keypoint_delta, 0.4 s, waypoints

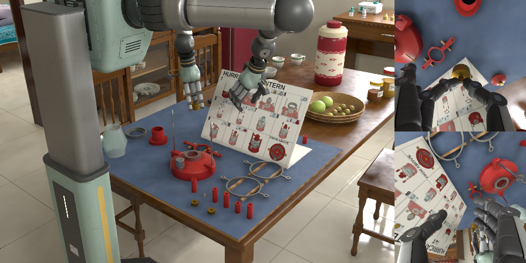R 155 595 1434, -18 93 33, -88 0 -47, 49, tips 0 -34 145, 23 32 147, 0 33 146, -23 33 147. L -27 665 1642, 15 99 0, -6 1 100, 5, tips 0 13 144, 23 -85 142, 0 -10 145, -23 -82 144. Base. Camera 863, -1 44 90, 100 3 0

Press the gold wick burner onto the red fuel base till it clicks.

R499500502504500503496500499t500499500i500500500m500501500r500499500 L499500503500501494499500504t500489496i500500500m500516493r500500500 B469476501
